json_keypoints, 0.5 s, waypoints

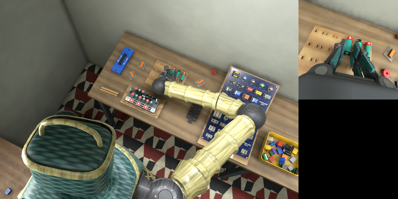R 762 -67 840, 70 -9 -71, -12 -99 1, 22. Base. Camera 64 -168 2269, 33 11 -94, 34 -94 1
{"arm": {"points": [677.6, -56.1, 924.4, 764.4, -45.7, 839.5, 759.4, -87.7, 839.8]}, "base": [0.0, 0.0, 0.000]}

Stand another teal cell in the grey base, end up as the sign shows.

{"arm": {"points": [677.3, -55.6, 927.7, 763.1, -55.9, 843.2, 760.7, -75.9, 843.3]}}
